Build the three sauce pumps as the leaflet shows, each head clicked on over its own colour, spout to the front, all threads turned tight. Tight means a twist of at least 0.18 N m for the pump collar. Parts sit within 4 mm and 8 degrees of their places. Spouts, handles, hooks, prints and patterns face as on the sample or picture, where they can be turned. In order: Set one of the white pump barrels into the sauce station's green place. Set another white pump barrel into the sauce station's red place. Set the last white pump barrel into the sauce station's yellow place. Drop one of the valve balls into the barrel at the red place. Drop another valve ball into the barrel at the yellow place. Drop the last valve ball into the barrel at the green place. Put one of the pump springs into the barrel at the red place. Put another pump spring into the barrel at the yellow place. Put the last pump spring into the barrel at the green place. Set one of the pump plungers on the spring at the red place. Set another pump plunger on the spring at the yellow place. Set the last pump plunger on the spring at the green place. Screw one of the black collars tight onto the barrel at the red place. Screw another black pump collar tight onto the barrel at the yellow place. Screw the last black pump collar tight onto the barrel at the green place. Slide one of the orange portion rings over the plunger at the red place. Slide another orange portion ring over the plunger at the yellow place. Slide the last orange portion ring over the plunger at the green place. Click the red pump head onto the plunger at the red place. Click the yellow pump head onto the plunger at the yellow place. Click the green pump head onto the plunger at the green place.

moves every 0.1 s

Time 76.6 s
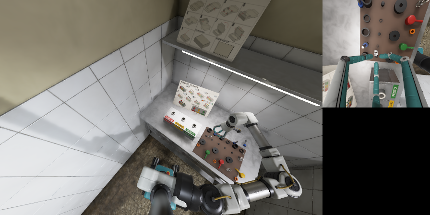C558 R627733329500600500413500451023t500482699i516509700m485509700e646660241

R555513469500496499500
R554513469500496499500
R554514469500495499500
R554514468500495500500
R554515469500495499500
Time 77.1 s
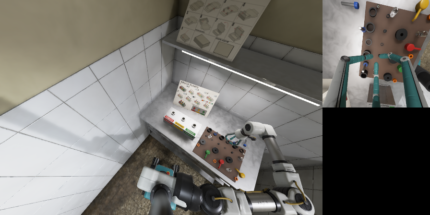C558 R652739315500600500417500445023t500482699i516509700m485509700e647660226

R553516469500495499500
R552517469500495499500
R552519469500496500500
R552521470500496499500
R549523471500496499500
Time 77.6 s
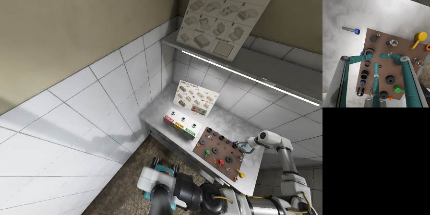C558 R677748302499600500421500439023t500482699i516509700m485509700e646661219

R543524475500496499500
R531523481500496499500
R519520488
R508511494
R502504497
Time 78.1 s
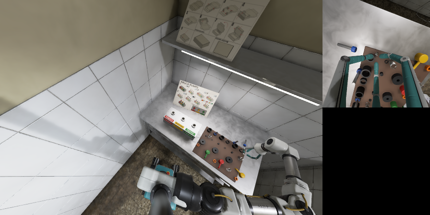C558 R690758295500600500424500435023t500482699i516509700m485509700e646663219

hold
hold
hold
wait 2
R498497500
hold
